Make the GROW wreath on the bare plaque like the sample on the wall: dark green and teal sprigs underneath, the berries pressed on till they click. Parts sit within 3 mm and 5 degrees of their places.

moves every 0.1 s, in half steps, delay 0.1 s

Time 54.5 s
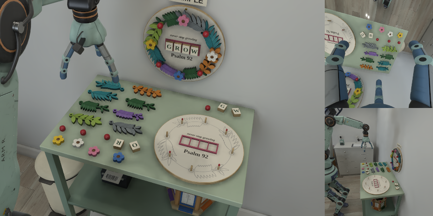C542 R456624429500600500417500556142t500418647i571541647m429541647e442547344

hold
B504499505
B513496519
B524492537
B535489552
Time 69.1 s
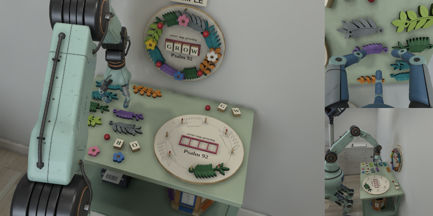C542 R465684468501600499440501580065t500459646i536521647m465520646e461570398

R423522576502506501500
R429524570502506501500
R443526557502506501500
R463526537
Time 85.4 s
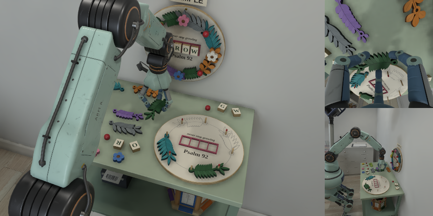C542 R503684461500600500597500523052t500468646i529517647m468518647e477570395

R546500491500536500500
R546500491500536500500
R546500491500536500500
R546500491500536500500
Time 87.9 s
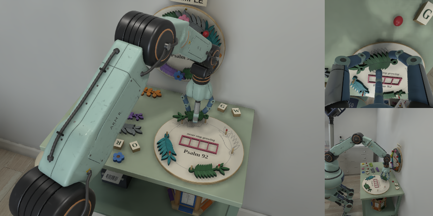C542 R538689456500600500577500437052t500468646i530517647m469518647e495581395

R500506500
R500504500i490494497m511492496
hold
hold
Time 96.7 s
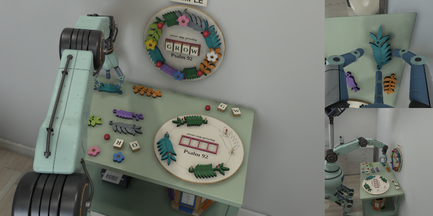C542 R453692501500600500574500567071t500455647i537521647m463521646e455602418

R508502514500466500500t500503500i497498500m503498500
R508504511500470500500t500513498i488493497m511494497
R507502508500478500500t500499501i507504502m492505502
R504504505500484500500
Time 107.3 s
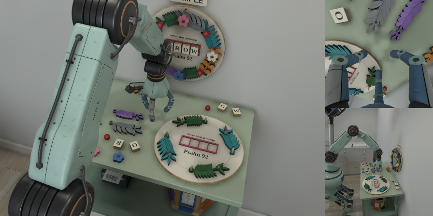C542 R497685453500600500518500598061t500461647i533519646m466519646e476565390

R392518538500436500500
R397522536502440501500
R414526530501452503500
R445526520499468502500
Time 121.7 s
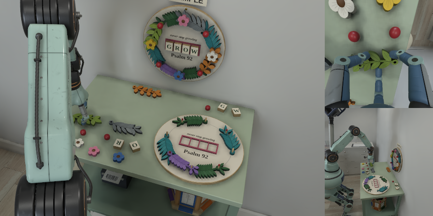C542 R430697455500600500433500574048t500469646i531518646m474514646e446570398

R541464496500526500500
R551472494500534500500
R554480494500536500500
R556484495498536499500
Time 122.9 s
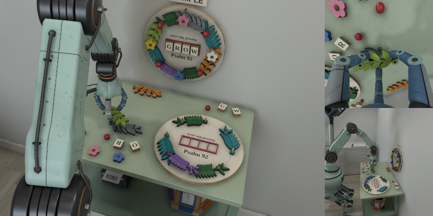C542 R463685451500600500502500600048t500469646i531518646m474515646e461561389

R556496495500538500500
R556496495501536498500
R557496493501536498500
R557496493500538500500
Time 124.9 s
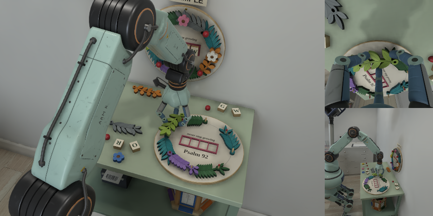C542 R517688445500600500595500530048t500469646i531518646m474515646e484568389

R499500497500504500500
R499502497500508500500
R499504497500510500500
R499504497500510500500t501506499i489494497m509498498
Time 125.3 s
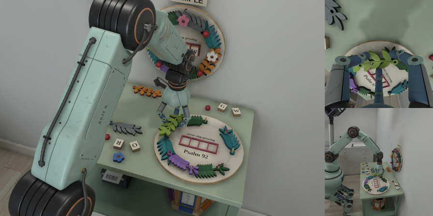C542 R517688445500600500596500527048t500469646i531518646m474515646e484568389

R501506498
R501506498
R500506500
R500506500
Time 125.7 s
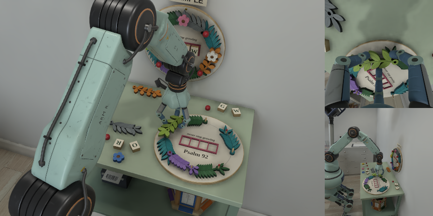C542 R517689445500600500597500522049t500469646i531518646m474515646e484568389

R500508500
R500506500
R500504500
hold
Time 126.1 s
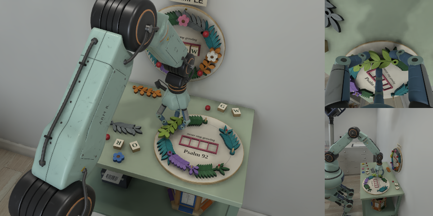C542 R517691445500600500597500523049t500469646i531518646m474515646e485569390

hold
hold
R500504500
R500508500
R500512500
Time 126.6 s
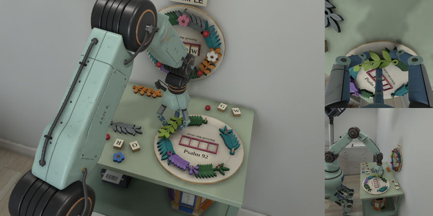C542 R517691445500600500597500523049t500469646i531518646m474515646e485569390

R500512500
R500508500
hold
hold
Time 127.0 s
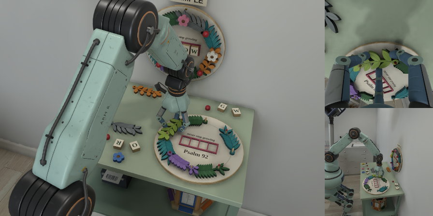C542 R517693445500600500597500523049t500469646i531518646m474515646e485570391

Rt500505499i492495498m507498498
Rt500502499i497498499m502499499
Rt500499500i501501500m499501500
Rt500497500i503502500m497502500
Rt500496500i503502500m497502500
hold
Rt500497500i499499500
Ri497498500
R500498500t500498500
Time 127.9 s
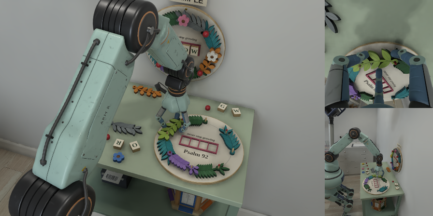C542 R518693445500600500597500523056t500465646i535520646m471517646e485570391

R498484499500498500500
R493470501500494500500
R474472501500474500500t500499500m498501500
R454482500500452500500m497501500
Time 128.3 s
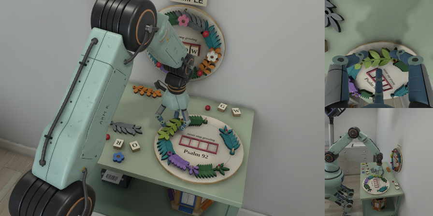C542 R517690445500600500597500525055t500463646i532518646m471518646e484568389

R443490500500440500500i501501500
R439494502500436500500
R437496502499436502500
R437498502497436501500
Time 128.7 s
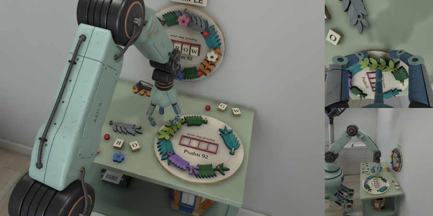C542 R505687445501600501578499562058t500463646i532519646m468519646e478564388

R437500502500436500500
R437504502500436500500
R437504502500436500500
R437504502499434502500
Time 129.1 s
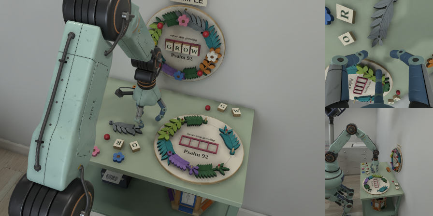C542 R491687445501600500539500592059t500463646i533519646m468519646e472562387

R440506501499436502500
R440508501500436500500
R442512502500440500500
R447516500499446502500
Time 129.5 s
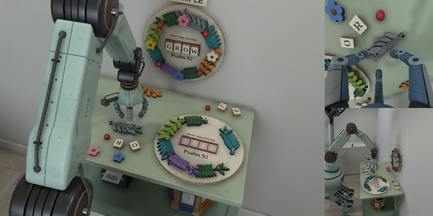C542 R478689445501600500490500599059t500463646i533519646m468519646e467561388

R462518502499460502500
R478518502500476500500
R488512500500488500500
hold
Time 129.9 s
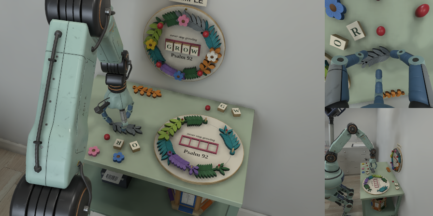C542 R469692445500600500459500591059t500463646i533519646m468519646e463562390

hold
hold
R500516500500502500500
R500530500500504500500
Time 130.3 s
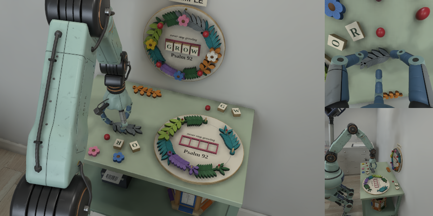C542 R468693445500600500458500591059t500463646i533519646m468519646e463563390

R502532501
R502524501
R500514500
hold
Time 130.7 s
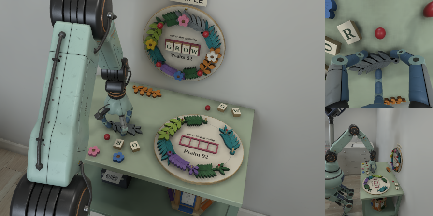C542 R469699445500600500459500591058t500463646i533518646m468518646e464566394

Rm500501501
Rt500499501i500500501
Rt500505501i496498501m504498501
Rt500501500i499500500m501500500
Rt500505499i494497499m506497499
Rt500509497i489494497m511494496
Rt500509498i488493497m512493497
hold
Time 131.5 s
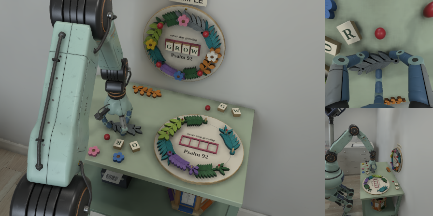C542 R469699445500600500460500591050t500466646i529517645m472516645e464566394

Rt500506499
Rm508496498
hold
R500502500
R500500500
R500486500
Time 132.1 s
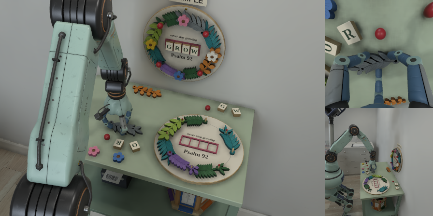C542 R469699445500600500460500591046t500468646i527515645m473515645e464566394

R503472499500504500500
R513470501500514500500
R522474501500524500500
R530478501500532500500
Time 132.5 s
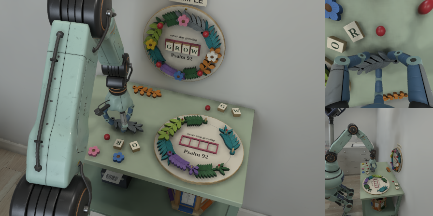C542 R470694445500600500466500594046t500468646i527515645m473515645e464564391

R532484500500536500500
R534488501500538500500
R531488501500536500500
R532490500500536500500
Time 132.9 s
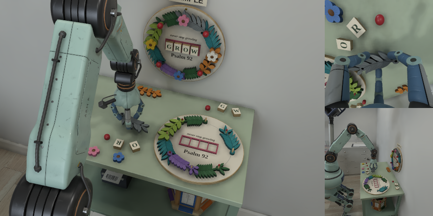C542 R477690445500600500493500600046t500468646i527515645m473515645e467562389

R532492500500536500500
R534492501501536498500
R531492501501536498500
R532494500500536500500
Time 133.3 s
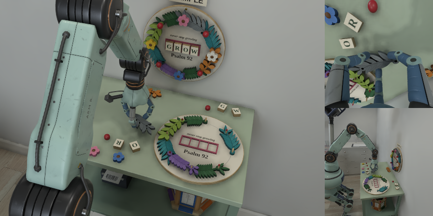C542 R485688446500600500521500598046t500468646i527515645m473515645e469562388

R532494500500536500500
R532494500500536500500
R531494501500536500500
R534496501500536500500i492497499
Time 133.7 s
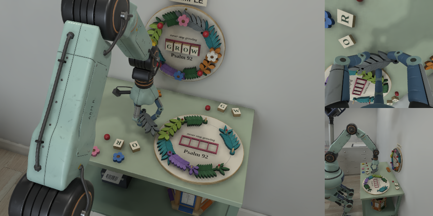C542 R492687446500600500547500588046t500468646i527515645m473515645e472562387

R532496500500536500500
R532496500500536500500
R532496500501536498500
R531496501501536498500
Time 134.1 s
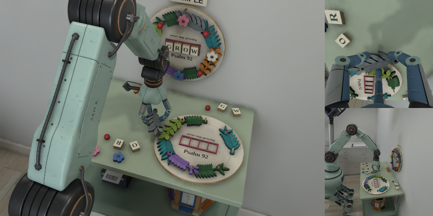C542 R499686446500600500570500572046t500468646i527516646m473515646e475563387

R534496501500536500500
R532496500500536500500
R532496500500534500500
R531498501500534500500
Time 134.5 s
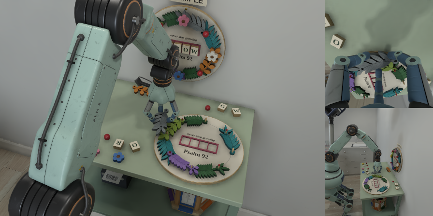C542 R506685446500600500587500550046t500468646i527516646m473515646e478564387

R531498501500536500500
R534498501500538500500
R532498500500536500500
R532496500501534498500
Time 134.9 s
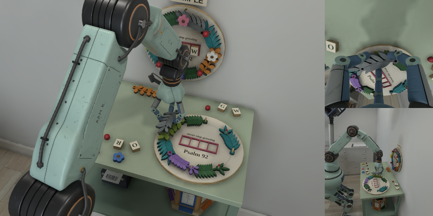C542 R513685446500600500597500524046t500468646i527516646m473515646e481565388

R532496500501536498500
R532498500500536500500
R532500500500536500500
R531500501500536500500
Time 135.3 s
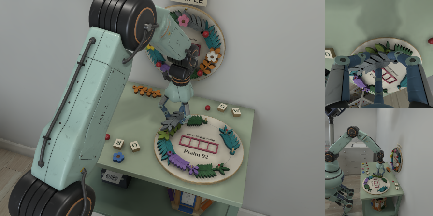C542 R521684446500600500600500497046t500468646i527516646m473515646e484567388

R533498502500536500500i492496497
R532498500500536500500
R532498500500536500500
R534498501501536498500
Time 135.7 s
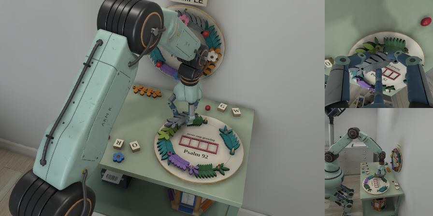C542 R528684446500600500595500469046t500468646i527516646m473515646e488569388

R532500500501536498500
R531500501500536500500
R531500501500536500500
R532500500500536500500
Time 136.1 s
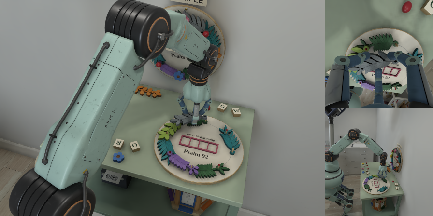C542 R535684447500600500583500444046t500468646i527516646m473515646e491572389

R532500500500536500500
R532502500500536500500
R532502500500536500500
R532502500500536500500
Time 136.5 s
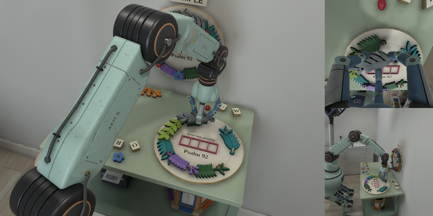C542 R542684447500600500564500423046t500468646i527516646m473515646e495575389

R532502500501534498500
R533502502501536498500
R531502501500536500500
R532504500500536500500
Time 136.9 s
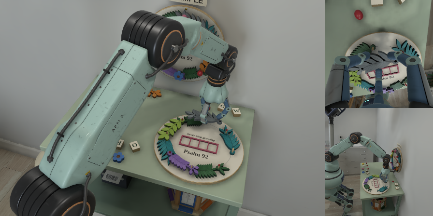C542 R549684447500600500540500409046t500468646i527516646m473515646e499578390

R534506501500536500500
R530508501500532500500
R527508501501528498500
R519512499501520498500
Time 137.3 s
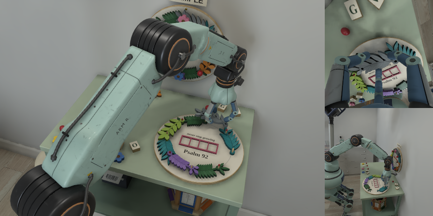C542 R556686447500600500515500401046t500468646i527516646m473515646e503583391

R512514500500512500500
R504510500500506500500
hold
hold
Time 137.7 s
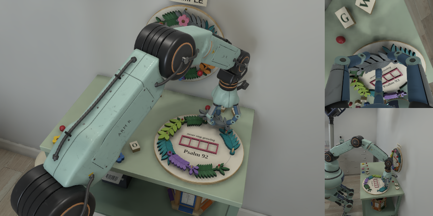C542 R558688447500600500507500400046t500468646i527516646m473515646e505586391

R499502502
hold
R500504500
R500506500i493495497m509497498
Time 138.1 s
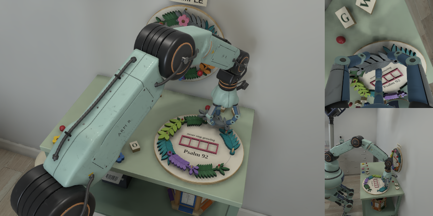C542 R558688447500600500507500400046t500468646i527516646m473515646e505586391

R500508500
R500508500
R500506500
R500506500
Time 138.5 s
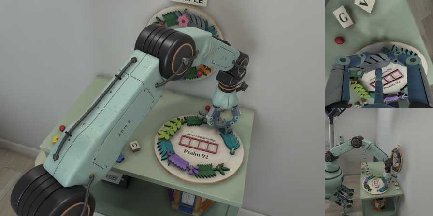C542 R558690447500600500507500400046t500468646i527515645m473515646e505586392

hold
hold
hold
R500504500
R500508500i492496497m508495497
